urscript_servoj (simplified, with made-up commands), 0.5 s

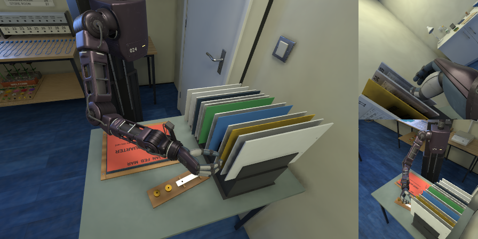R joints 23 26 -13 81 35 -7 86, 657 -221 248, 71 71 4, 71 -71 -1, 13, tips 12 26 104, 18 53 105, 4 52 105, -11 53 102, -23 55 91. Torso joints 739. Base. Camera 703 -518 660, -39 61 -70, 81 59 6
servoj([0.3929, 0.4588, -0.2228, 1.4109, 0.6048, -0.1206, 1.5050])
rq_move(212)
set_thumb([0.012, 0.026, 0.104])
set_index([0.018, 0.053, 0.105])
set_middle([0.004, 0.052, 0.105])
set_ring([-0.011, 0.053, 0.102])
set_little([-0.023, 0.055, 0.091])
set_torso([0.739])
set_base([0.000, 0.000, 0.0000])

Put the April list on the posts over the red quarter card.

servoj([0.4682, 0.3460, -0.2224, 1.3243, 0.5500, -0.1306, 1.4619])
rq_move(213)
set_index([0.018, 0.052, 0.105])
set_middle([0.004, 0.051, 0.105])
set_base([0.000, 0.000, 0.0005])
